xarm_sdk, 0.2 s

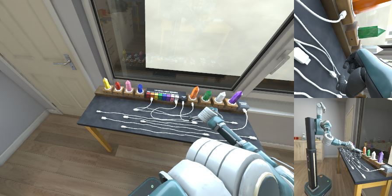R 172 -634 45, -46 -39 -80, 66 -75 -1, 8, tips 18 30 107, 18 64 108, 6 43 75, -10 40 66, -22 39 59. Base. Head -35 48. Camera 114 -51 694, 55 -38 -74, -57 -82 0
arm.set_servo_cartesian([172.1, -633.8, 45.5, -179.2, 36.9, 41.9])
arm.set_gripper_position(75)
arm.move_thumb(17.8, 30.3, 106.6)
arm.move_index(17.5, 64.3, 108.1)
arm.move_middle(6.3, 43.3, 74.7)
arm.move_ring(-9.7, 40.4, 66.1)
arm.move_little(-21.6, 39.2, 59.5)
base.move(0.0, 0.0, 0.0)
head.move(-34.9, 48.0)

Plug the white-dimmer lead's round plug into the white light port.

arm.set_servo_cartesian([169.6, -636.0, 39.7, -179.2, 36.9, 43.3])
arm.set_gripper_position(77)
arm.move_thumb(17.9, 30.2, 106.7)
arm.move_index(17.7, 64.4, 107.7)
arm.move_middle(6.3, 43.3, 74.8)
arm.move_ring(-9.8, 40.4, 66.7)
arm.move_little(-21.4, 39.2, 59.5)
